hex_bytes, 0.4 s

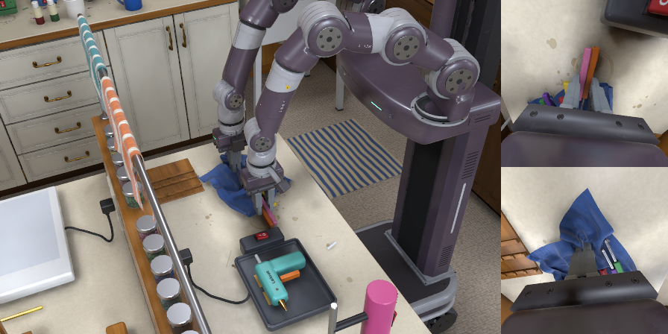R -85 965 1156, 1 100 -3, 93 0 38, 2. L -10 961 989, 1 100 0, -93 1 -38, 21. Base. Camera 1780, -3 64 77, 100 4 0

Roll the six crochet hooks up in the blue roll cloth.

8077FC7FE800800800FFF800800800800800800FFC800800800
